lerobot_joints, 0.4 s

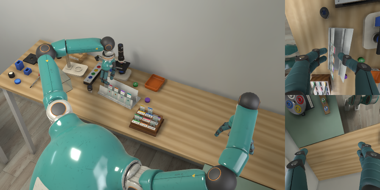R joints 20 128 22 88 -54 100 108, 434 -422 1081, 0 0 -100, 0 100 0, 126, tips 0 -75 146, 12 74 147, -12 74 147. L joints 128 90 -94 103 -70 89 45, 485 330 924, -7 -1 -100, 99 11 -7, 28, tips 0 23 145, 12 -22 147, -12 -22 146. Torso joints 366. Base. Camera -382 -601 2140, 53 43 -73, 63 -77 1
{"right_j1.pos": 20.4, "right_j2.pos": 128.4, "right_j3.pos": 22.2, "right_j4.pos": 88.3, "right_j5.pos": -53.6, "right_j6.pos": 100.4, "right_j7.pos": 107.8, "right_grip.pos": 100, "right_thumb_x.pos": 0.0, "right_thumb_y.pos": -74.9, "right_thumb_z.pos": 145.6, "right_index_x.pos": 11.5, "right_index_y.pos": 73.6, "right_index_z.pos": 146.7, "right_middle_x.pos": -11.5, "right_middle_y.pos": 73.6, "right_middle_z.pos": 146.7, "left_j1.pos": 128.5, "left_j2.pos": 90.1, "left_j3.pos": -93.9, "left_j4.pos": 103.2, "left_j5.pos": -70.1, "left_j6.pos": 89.3, "left_j7.pos": 45.2, "left_grip.pos": 22, "left_thumb_x.pos": 0.0, "left_thumb_y.pos": 22.8, "left_thumb_z.pos": 145.3, "left_index_x.pos": 11.5, "left_index_y.pos": -21.6, "left_index_z.pos": 147.0, "left_middle_x.pos": -11.5, "left_middle_y.pos": -22.4, "left_middle_z.pos": 146.4, "t1.pos": 366.3, "forward.pos": 0.0, "left.pos": 0.0, "turn_left.pos": 0.0}

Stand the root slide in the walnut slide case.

{"right_j1.pos": 20.5, "right_j2.pos": 128.4, "right_j3.pos": 22.2, "right_j4.pos": 88.3, "right_j5.pos": -53.6, "right_j6.pos": 100.4, "right_j7.pos": 107.8, "right_grip.pos": 100, "right_thumb_x.pos": 0.0, "right_thumb_y.pos": -74.9, "right_thumb_z.pos": 145.6, "right_index_x.pos": 11.5, "right_index_y.pos": 73.6, "right_index_z.pos": 146.8, "right_middle_x.pos": -11.5, "right_middle_y.pos": 73.6, "right_middle_z.pos": 146.8, "left_j1.pos": 123.4, "left_j2.pos": 81.0, "left_j3.pos": -95.8, "left_j4.pos": 89.4, "left_j5.pos": -63.5, "left_j6.pos": 95.4, "left_j7.pos": 38.8, "left_grip.pos": 12, "left_thumb_x.pos": 0.0, "left_thumb_y.pos": 16.6, "left_thumb_z.pos": 145.3, "left_index_x.pos": 11.5, "left_index_y.pos": -12.7, "left_index_z.pos": 146.8, "left_middle_x.pos": -11.5, "left_middle_y.pos": -17.3, "left_middle_z.pos": 146.3, "t1.pos": 366.2, "forward.pos": 0.1, "left.pos": 0.1, "turn_left.pos": 0.0}
